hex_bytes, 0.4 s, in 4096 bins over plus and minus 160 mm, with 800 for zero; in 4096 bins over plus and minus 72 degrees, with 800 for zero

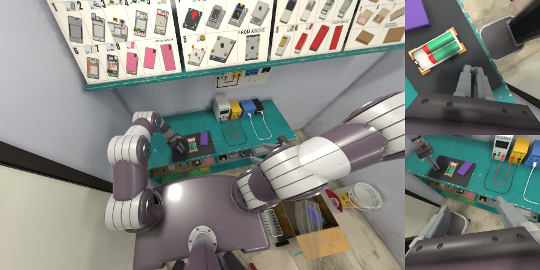R 278 605 268, -43 73 53, 76 -3 65, 94. L -149 869 410, 35 92 -19, -46 -1 -89, 13. Base. Camera 931, 0 85 52, 100 0 0

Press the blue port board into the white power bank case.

8007FB7FD80080080000084C61F8189FF80134DFEA800800800
